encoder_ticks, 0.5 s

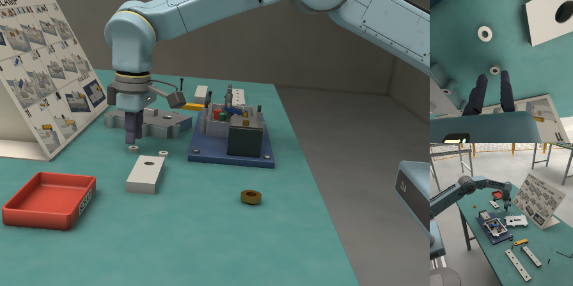R joints -1 60 6 55 -27 77 -5, 737 45 33, 0 0 -100, 18 98 0, 25. Torso joints 507. Base. Camera 571 902 317, 1 -95 -31, -100 -4 8
2032,2730,2111,2679,1746,2921,1990,25,507,0,0,2048

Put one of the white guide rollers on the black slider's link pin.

2034,2739,2111,2690,1753,2895,2000,25,507,0,0,2048
